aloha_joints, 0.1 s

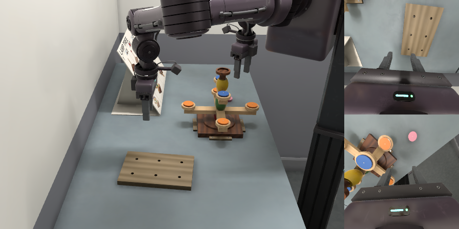R joints 107 20 -123 137 -60 -8 29, 258 -82 172, 0 0 -100, -16 -99 0, 58. L joints 109 73 -127 115 -71 -2 -25, 393 344 172, 0 -1 -100, -42 91 0, 51. Torso joints 825. Base. Camera -190 1173 764, 44 -74 -51, -86 -52 1
[1.908, 1.270, -2.208, 2.004, -1.239, -0.039, -0.437, 0.46, 1.870, 0.351, -2.145, 2.393, -1.041, -0.132, 0.510, 0.53, 0.825, 0.000, 0.000, 0.000]

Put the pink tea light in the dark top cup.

[1.907, 1.270, -2.209, 2.003, -1.238, -0.039, -0.438, 0.46, 1.791, 0.508, -2.236, 2.281, -1.011, -0.194, 0.203, 0.53, 0.826, 0.000, 0.000, 0.000]
